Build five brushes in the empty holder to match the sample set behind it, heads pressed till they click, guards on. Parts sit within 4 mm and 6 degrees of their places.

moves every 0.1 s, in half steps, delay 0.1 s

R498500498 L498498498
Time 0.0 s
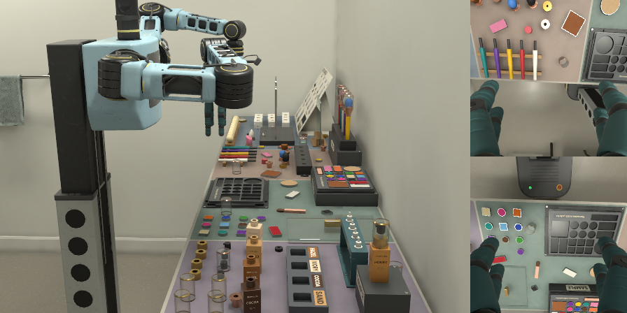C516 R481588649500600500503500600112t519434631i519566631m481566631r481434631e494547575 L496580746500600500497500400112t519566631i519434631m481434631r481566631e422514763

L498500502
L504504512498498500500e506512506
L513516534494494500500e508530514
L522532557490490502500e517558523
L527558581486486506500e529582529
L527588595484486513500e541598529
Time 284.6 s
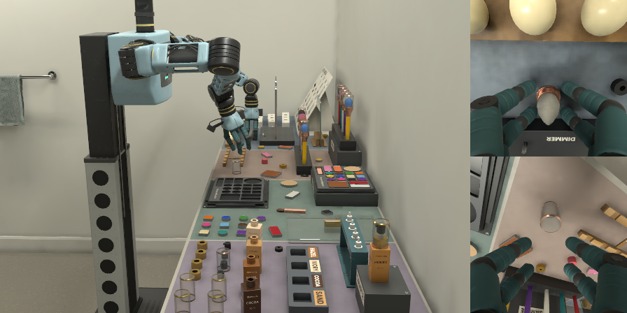C516 R499625733531594515456500590039t519473631i519527631m481527631r481473631e487538657 L512646856500600500506500600029t518522631i519478631m481478631r481522631e448549858

hold
Li500504500m500505500r500496500
Lt500495500i500504500m500505500r500496500
Lt500495500i500504500m500505500r500496500
Li500504500m500505500r500496500
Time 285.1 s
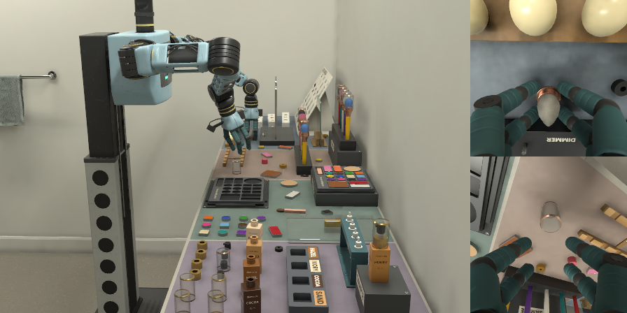C516 R499625733530594515456500590039t519473631i519527631m481527631r481473631e487538657 L512646856500600500506500600018t518516631i519482631m481484631r481518631e448549858

Lt500495500i500504500m500505500r500496500
Lt500495500i500504500m500505500r500496500
Li500504500m500505500r500496500
Lt500495500i500504500m500505500r500496500
Lt500495500i500504500m500505500r500496500
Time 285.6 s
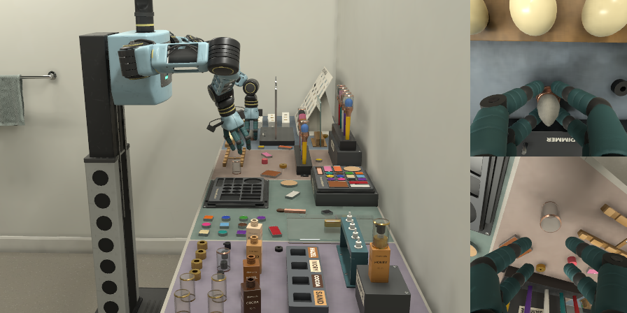C516 R499625733531594515456500590039t519473631i519527631m481527631r481473631e487538657 L512646856500600500506500600005t518509631i519488631m481491631r481512631e448549858

Li500504500m500505500r500496500
Lt500497500i500502501r500498501
Lt500496498i500505498m500506497r500495498
Lt500492497i500510496m500512495r500490496
Lt500491495i500512494m500514493r500488494
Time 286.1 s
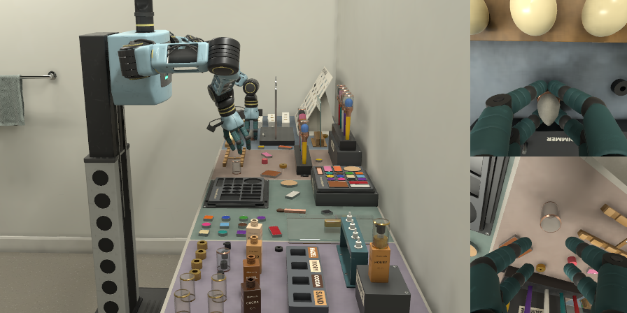C516 R499625733531594515456500590039t519473631i519527631m481527631r481473631e487538657 L512646856500600500506500600000t519506631i519491631m481494632r481508631e448549858

Lt499491496r500489495
hold
hold
L498474498500498500500
L500452494500496500500
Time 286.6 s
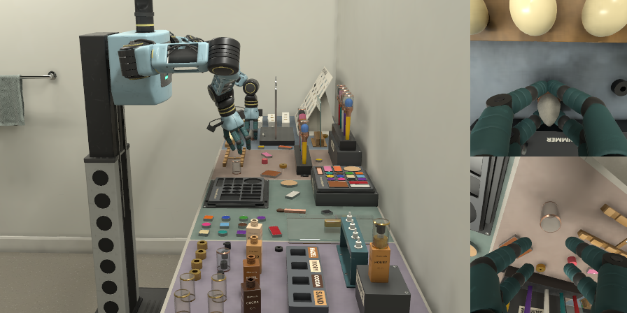C516 R499625733530594515456500590039t519473631i519527631m481527631r481473631e487538657 L512646856500600500506500600000t520505631i519492630m481495631r481507630e448548858

L500440478500488498500
L503440456500480498500
L509440427500474496500
L515440405502472496500
L518440388502472496500
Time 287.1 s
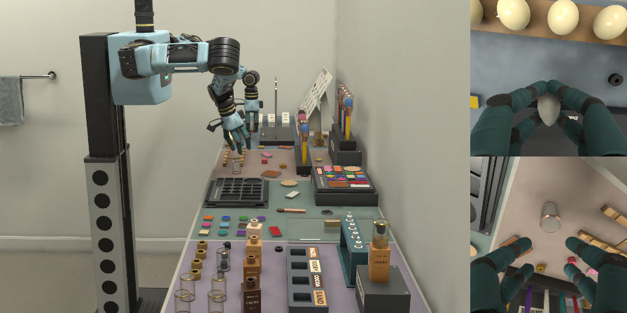C516 R499625733531594515456500590039t519473631i519527631m481527631r481473631e487538657 L513635849501600500496500600000t520505631i519493630m481495631r481507630e444546859

L522442382502472496500
L524444382500474496500
L528444382500474496500e557492484
L530444382500474496500
L531446381502474498500
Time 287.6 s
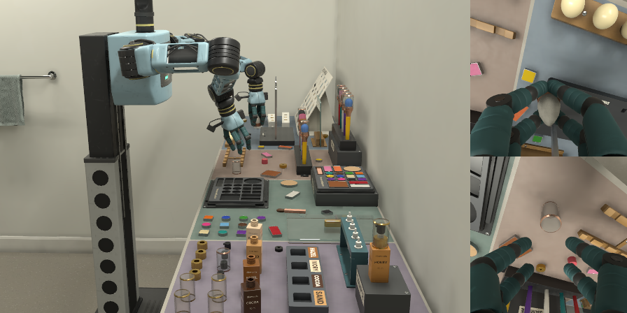C516 R499625733530594515456500590039t519473631i519527631m481527631r481473631e487538657 L518623825504600502476499597000t520505631i519493630m481495631r481507630e451546857

L533446381502472500500
L538448383502470500500
L542448385502470500500
Re500500500 L544448387500468500500e591482429
L546448386500466502500
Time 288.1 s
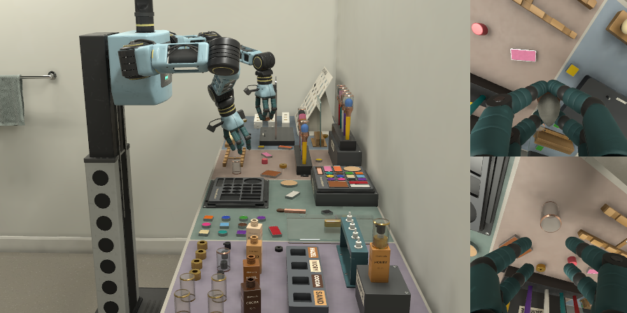C516 R499625733531594515456500590039t519473631i519527631m481527631r481473631e487538657 L528610798504600505454497589000t520505631i519493630m481495631r481507630e472543845

L550450388500464502500
L554452388498462502500
L558454390498462502500
L562460389496460502500
L564466391496458502500e557490380
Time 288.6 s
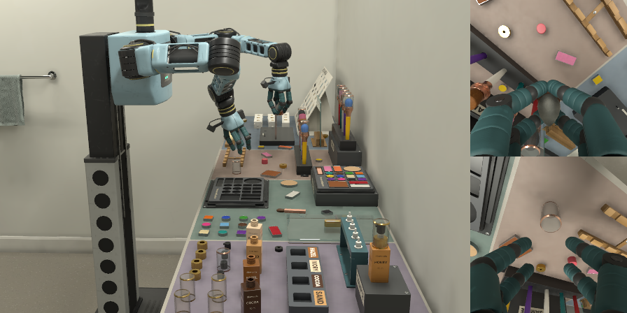C516 R499625733531594515456500590039t519473631i519527631m481527631r481473631e487538657 L538601776500600506433496575000t520505631i519493630m481495631r481507630e486540829

L568476393494458500500e547494374
L571484395494458496500e537496369
L563498407494464494500
L551506424493472492500
L531510454
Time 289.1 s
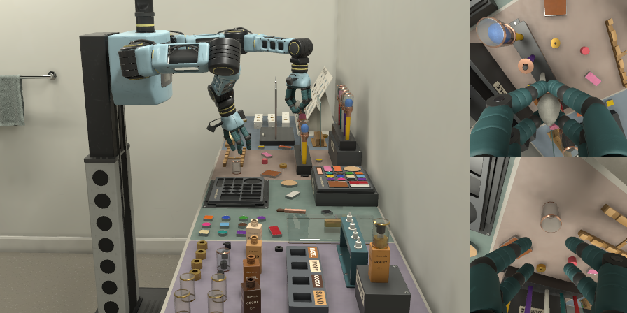C516 R499625733531594515457500590039t519473631i519527631m481527631r481473631e487538657 L553596753497600502414497551000t520505631i519493630m481495631r481507630e496539802

hold
L504502498500498496500
hold
hold
hold
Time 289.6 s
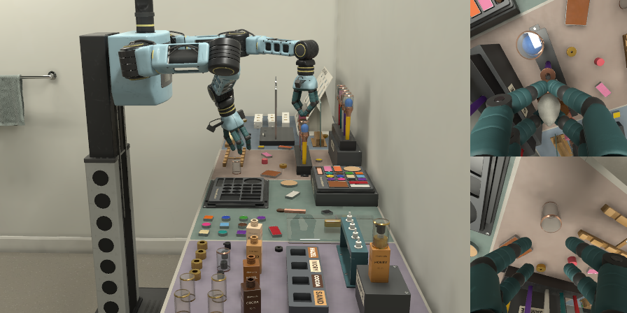C516 R499625733531594515456500590039t519473631i519527631m481527631r481473631e487538657 L557597747500600500411500545000t520505631i519493630m481495631r481507630e497540795

hold
hold
L496498502
hold
hold
hold
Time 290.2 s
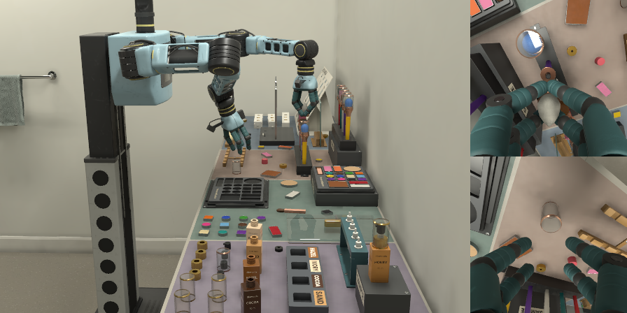C516 R499625733531594515456500590039t519473631i519527631m481527631r481473631e487538657 L558597747500600500411500545000t520505631i519493630m481495631r481507630e497540795

L493518492t499490496i500514494m500516492r500487494
L491536485t499484491i500523487m500524485r500478487
L491550483t499480488i500528482m500530479r500472482
L491550489i500527482m500530479
L494540494498500500500
L496530498
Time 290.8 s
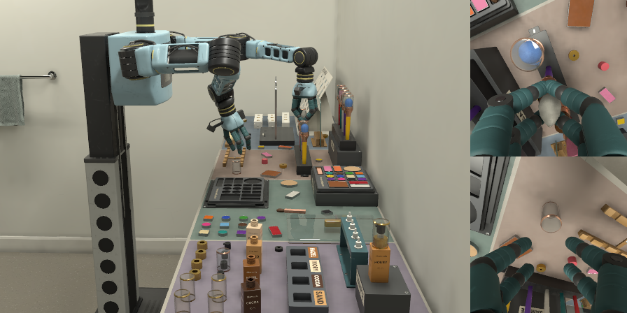C516 R499625733531594515456500590039t519473631i519527631m481527631r481473631e487538657 L557605745500600500411500545000t520502630i519494630m481496631r481506630e497544793

L496524500
L496520500
L496520500
L498524500
L498532500
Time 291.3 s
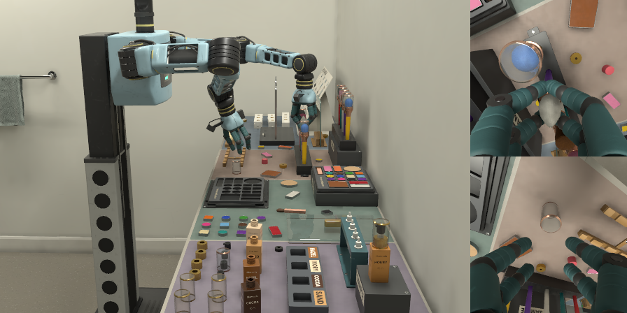C516 R499625733531594515456500590039t519473631i519527631m481527631r481473631e487538657 L556609745500600499411501545000t520503630i519493630m481497630r481506630e497546793

L500536502
L500538502m500527482
L500542502
Lm500526482
L500538504
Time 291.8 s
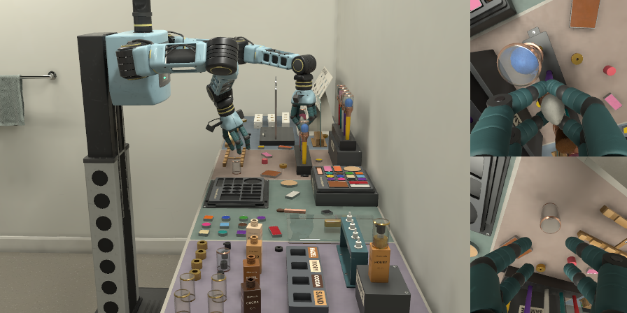C516 R498625733531594515456500590039t519473631i519527631m481527631r481473631e487539657 L556610744501600499411501545000t521503630i519494630m481500628r481507630e497547792

L500518504m500522484r500471481
L496496504m500521485r500469480
L494492502t497488493
hold
Lt497487493
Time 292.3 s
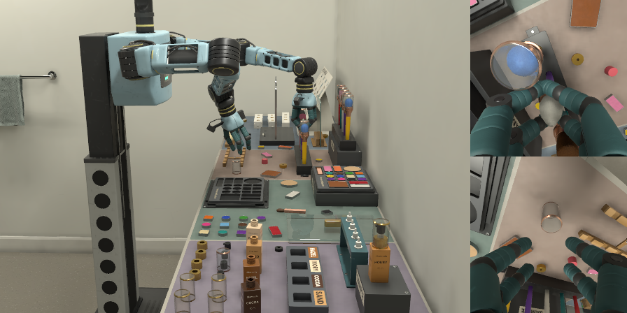C516 R499625733530594515456500590039t519473631i519527631m481527631r481473631e487539657 L557612745500600499411500545000t521498627i519492631m481503627r481510632e497548793

hold
Li500531480
hold
hold
L498496500
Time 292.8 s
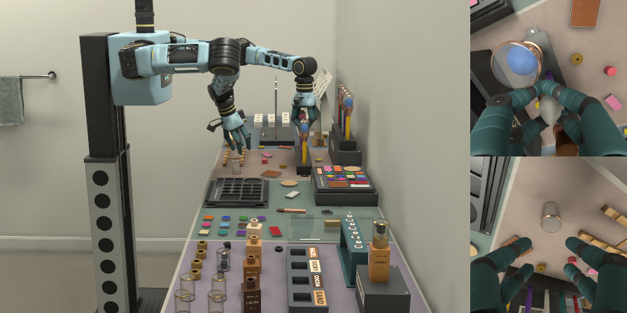C516 R499625733531594515456500590039t519473631i519527631m481527631r481473631e487538657 L556612745500600500411500545000t521498627i519490632m481503627r481511632e497548793

L498494500i500531479m500520486
Lt498495496i500523486m500511492r500476485
Lt498510501i500505495m500492501r500494494
Lt498520504i500491499m500478504r500507498
Lt498520504i500489500m500477505r500509499
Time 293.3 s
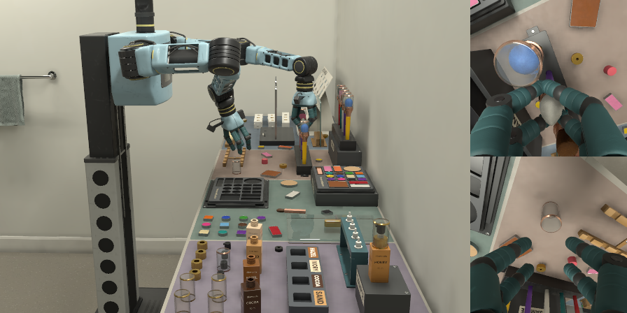C516 R499625733531594515456500590039t519473631i519527631m481527631r481473631e487538657 L557611745500600500411500545000t521500627i519491631m481503626r481511632e497547793

Lt498517504
Lt499512502r500508501
Lt498508501r500507501
Lt499502500i500499500r500504500
Lt500498500r500501500
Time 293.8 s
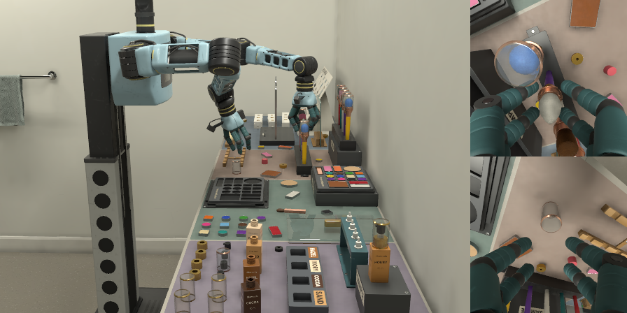C516 R499625733531594515456500590039t519473631i519527631m481527631r481473631e487538657 L556611745500600500411500545027t519523631i519480631m481480631r481521631e497547793

Lr500499500
Lt500497500r500498500
hold
hold
hold
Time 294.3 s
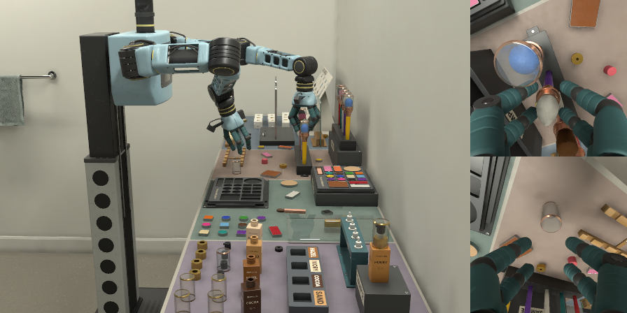C516 R499625733530594515456500590039t519473631i519527631m481527631r481473631e487538657 L557611745500600500411500545024t518520631i519480631m481480631r481521631e497547793

hold
hold
hold
hold
R496524504
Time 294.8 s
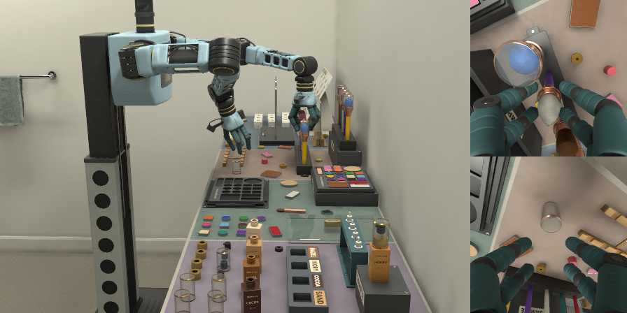C516 R499625733531594515456500590039t519473631i519527631m481527631r481473631e487538657 L557611745500600500411500545024t518520631i519480631m481480631r481520631e497547793

R496548506
R496562506
R496558502
R496538500
L496498500
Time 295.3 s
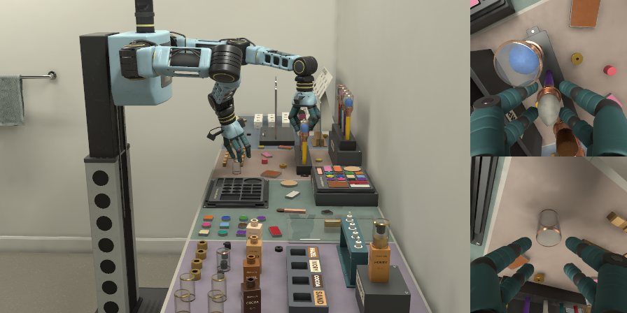C516 R499634734530594515456500590039t519473631i519527631m481527631r481473631e487544660 L557611745500600499411500545024t518520631i519480631m481480631r481520631e497547793

hold
Rt500505500i500494500m500495500r500505500
hold
R498500500t500501500i500498500m500499500r500501500
Rt500505499i500493498m500493498r500507498
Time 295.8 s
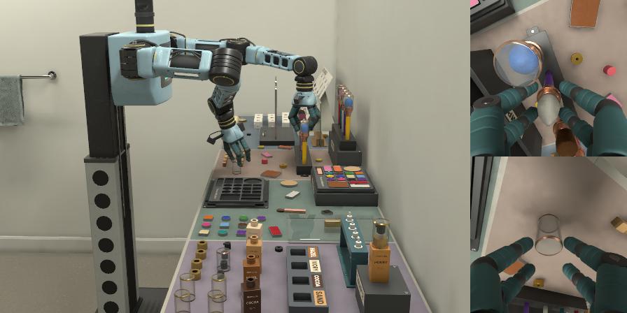C516 R499636734531594515456500590032t519476631i519524631m481524631r481476631e487546660 L556611745500600499411500545024t518520631i519480631m481480631r481520631e497547793

Rt500510497i500486495m500486496r500514496
Rt500514496i500479493m500479493r500521493
Rt500511496i500482494m500485495r500515495
Rt500509498i500486496m500495499r500505499
Rt500507498i500490497m500504502r500496502
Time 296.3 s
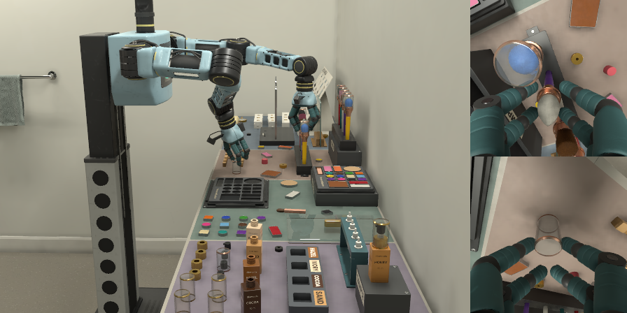C516 R499637734531594515456500590026t519479631i519521631m481507626r481493626e487546660 L556611745500600499411500545024t518520631i519480631m481480631r481520631e497547793

Rt500505499i500492498m500507503r500493503
Rt500503500i500494499m500508503r500492503
Ri500495499m500507502r500493502
Rt500502499i500496499m500505501r500495501
Rt500502499m500504501r500496501
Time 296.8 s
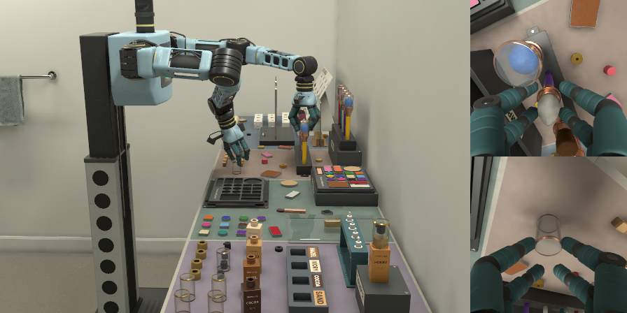C516 R499637734531594515456500590027t519478631i519522631m481514629r481486629e487546660 L557611745500600499411500545024t518520631i519480631m481480631r481520631e497547793

Ri500497499m500503501r500497501
R498498502t500502500m500503501r500497501
hold
hold
Rt500502500i500498500
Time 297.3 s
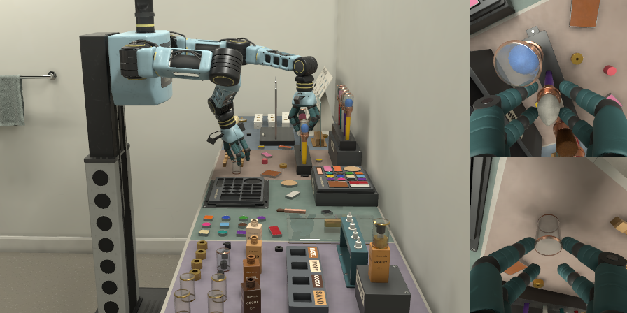C516 R499636734530594515456500590028t519478631i519522631m481519631r481481631e487546660 L557611745500600500411500545024t518520631i519480631m481480631r481520631e497547793

Rm500501500r500499500
hold
hold
R498478500 L496466500t500507500i500493500m500493500r500507500e502478498
R500454500 L498434502
